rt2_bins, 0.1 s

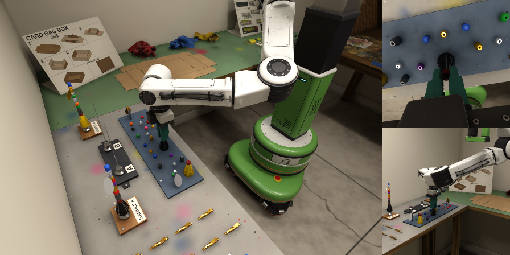R 784 14 893, 0 0 -100, -1 -100 0, 13. Base. Camera 1029 573 1447, -42 -63 -65, -84 55 0

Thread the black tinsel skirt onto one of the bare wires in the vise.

0 128 128 129 128 128 128 255 128 128 128
